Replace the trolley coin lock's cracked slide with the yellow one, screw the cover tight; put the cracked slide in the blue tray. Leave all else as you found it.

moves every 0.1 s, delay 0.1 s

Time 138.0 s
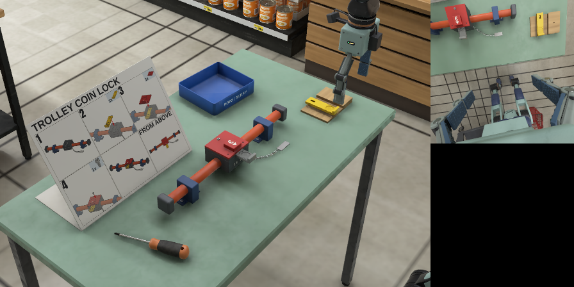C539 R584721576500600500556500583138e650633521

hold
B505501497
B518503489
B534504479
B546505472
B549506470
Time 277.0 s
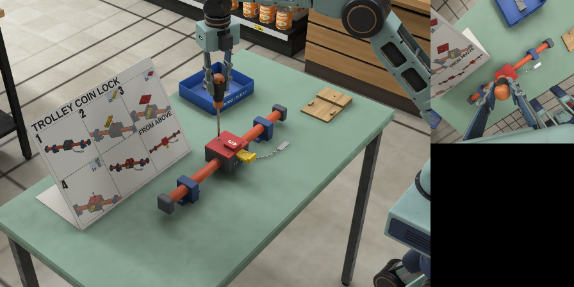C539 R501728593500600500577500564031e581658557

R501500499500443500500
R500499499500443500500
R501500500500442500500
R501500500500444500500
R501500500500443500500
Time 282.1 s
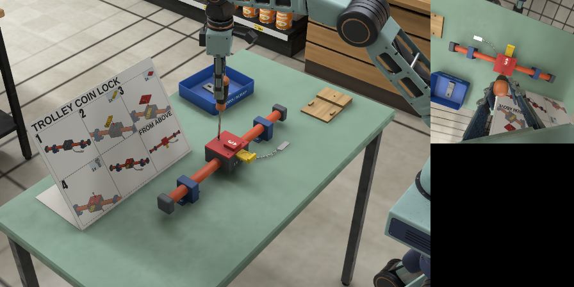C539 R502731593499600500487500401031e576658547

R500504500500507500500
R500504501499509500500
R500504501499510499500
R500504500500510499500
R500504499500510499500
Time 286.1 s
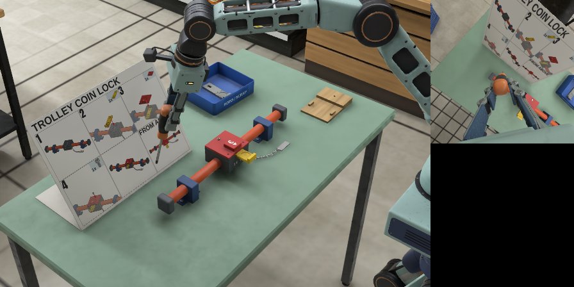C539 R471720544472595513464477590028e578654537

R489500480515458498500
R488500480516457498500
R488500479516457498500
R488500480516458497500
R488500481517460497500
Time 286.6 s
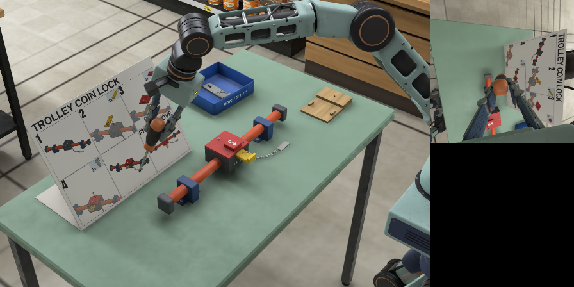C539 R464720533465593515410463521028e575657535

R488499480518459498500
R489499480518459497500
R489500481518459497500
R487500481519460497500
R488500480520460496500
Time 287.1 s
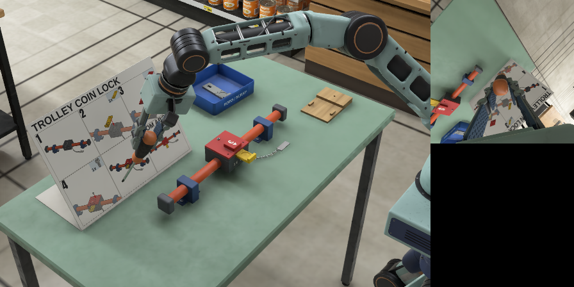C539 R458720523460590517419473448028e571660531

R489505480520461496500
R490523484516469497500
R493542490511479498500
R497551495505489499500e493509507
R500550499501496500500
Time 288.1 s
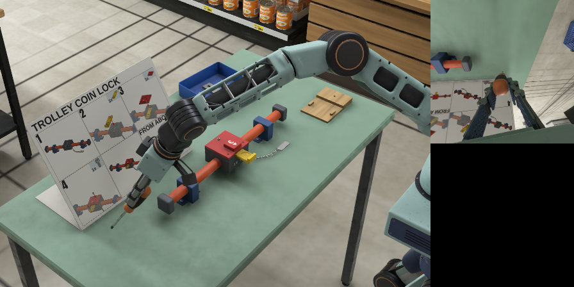C539 R452754515455588518461499408028e563670531

hold
R500500500
hold
R501501500500500499500
R507505497498500495500
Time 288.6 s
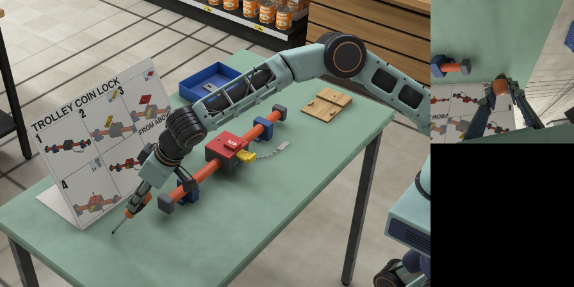C539 R453756515457588518461499408028e563670531

R513512495496499490500
R517519493495499487500
R517521494495500487500
R518524492495500487500
R517526493495500487500
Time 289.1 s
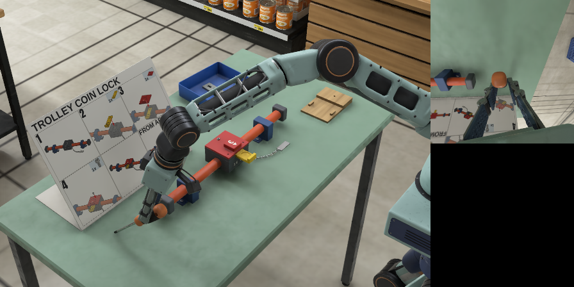C539 R461764511474596510461499408029e559677534

R515529494495500487500
R513529495495500487500
R511528496495500487500
R508527496495500488500
R506524497497500493500
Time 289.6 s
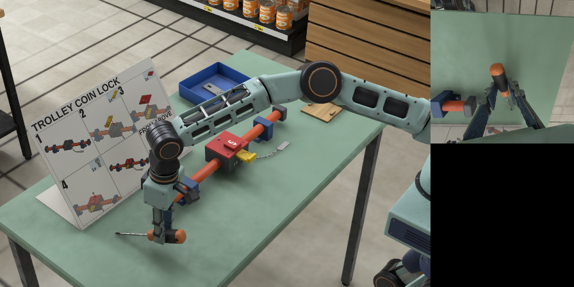C539 R468781508499600500461500408029e552692533

R504520498499500497500
R503514499
R501510500
R501506500
hold
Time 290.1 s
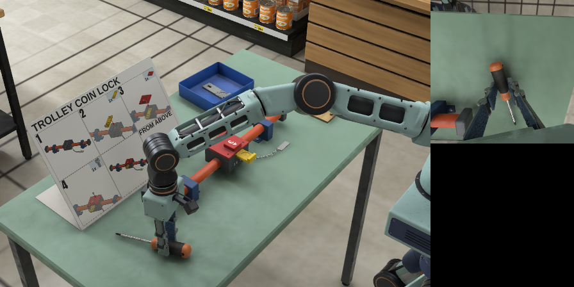C539 R469786508500600500461500408028e551696532

hold
R499501500
hold
hold
hold
R500500500
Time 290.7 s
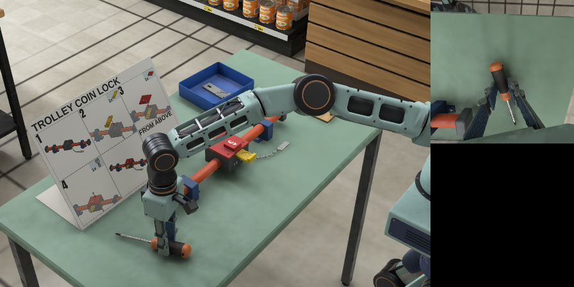C539 R469786508500600500461500408028e551696532

hold
hold
hold
R500500500500500500523
hold
hold
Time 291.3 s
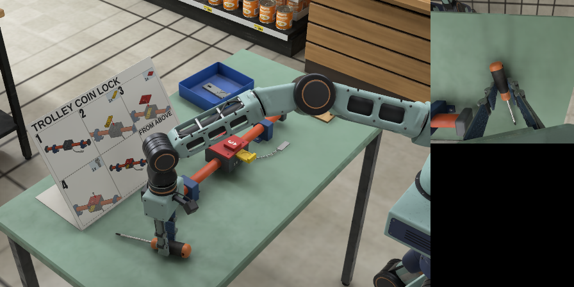C539 R469786508500600500461500408040e551696532

hold
hold
hold
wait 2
R500488500
R501474501
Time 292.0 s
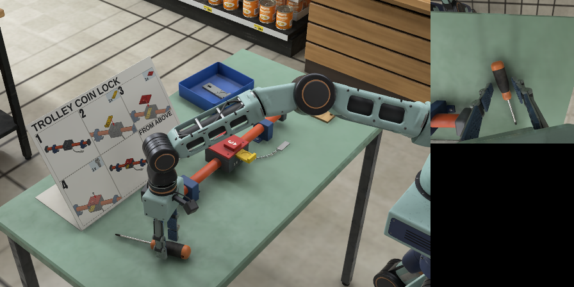C539 R469782508500600500461500408051e551695532

R505460501
R510454501
R517453502
R524459502
R527465503
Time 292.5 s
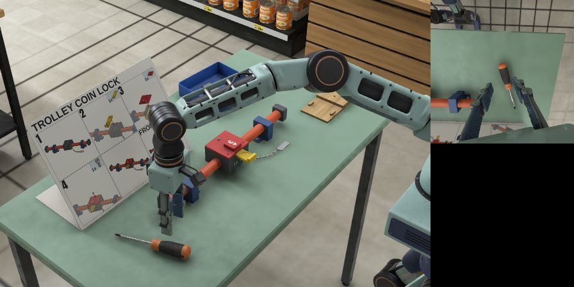C539 R476761509499600500461500408051e559678536

R525471503
R522476503
R518480502
R510488501
hold
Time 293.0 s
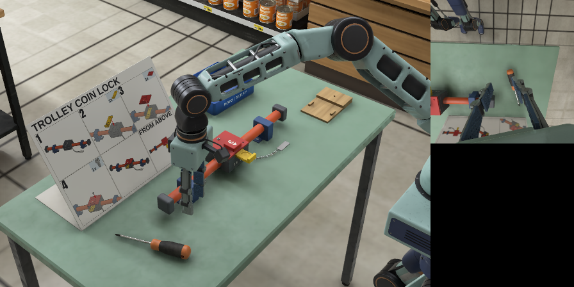C539 R486749510499600500461500408051e568665540

R500501500
hold
hold
hold
hold
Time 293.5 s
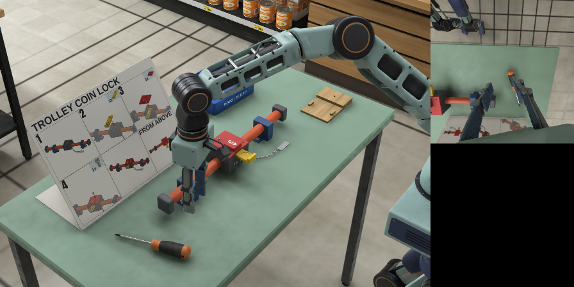C539 R486749510500600500461500408051e568665540

hold
hold
hold
hold
hold
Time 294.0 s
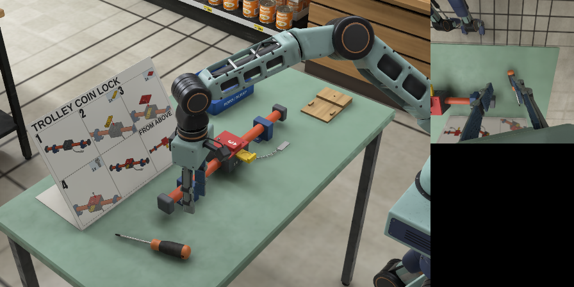C539 R486749510500600500461500408051e568666540

done
